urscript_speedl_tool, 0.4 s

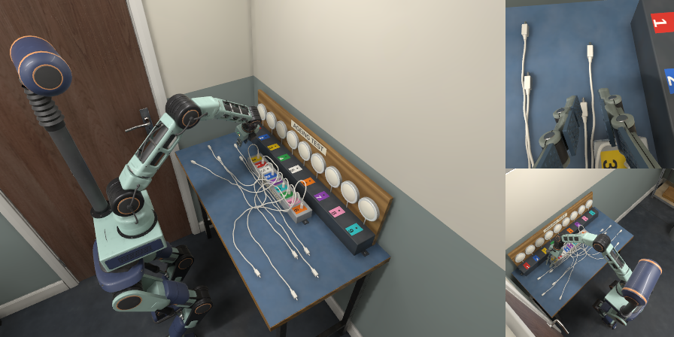R -87 903 1223, -21 84 51, 81 -14 57, 24. Base. Camera 1024, -3 66 75, 100 4 0

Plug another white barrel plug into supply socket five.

speedl(in_tool([0.040, 0.011, 0.129, -0.06, 0.53, 0.46]), a=5)
rq_move(211)
set_base([0.000, 0.000, 0.000])
